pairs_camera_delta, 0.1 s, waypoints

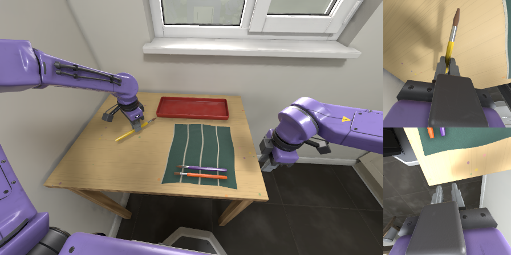R 244 119 469, 0 66 75, 9 -75 66, 24. L -240 -2 622, -9 63 77, 69 59 -41, 12. Base. Camera 535, 0 -66 -75

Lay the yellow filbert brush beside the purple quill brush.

R: position x=+1 y=+0 z=+0 rotation rx=+0.0 ry=+0.0 rz=+0.0 | L: position x=+43 y=+8 z=-7 rotation rx=-0.6 ry=+4.8 rz=+4.3 grip=-12 | base forward=+0 left=+0 turn_left=+0.0
